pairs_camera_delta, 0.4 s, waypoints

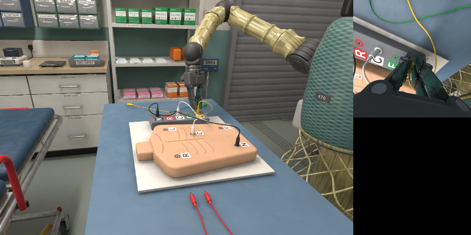R 86 -55 1018, 7 99 16, 92 -12 36, 11. Base. Camera 435, 3 -92 -40

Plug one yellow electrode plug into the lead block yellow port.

position x=+0 y=+0 z=+0 rotation rx=-0.3 ry=+0.2 rz=-0.3 grip=+17
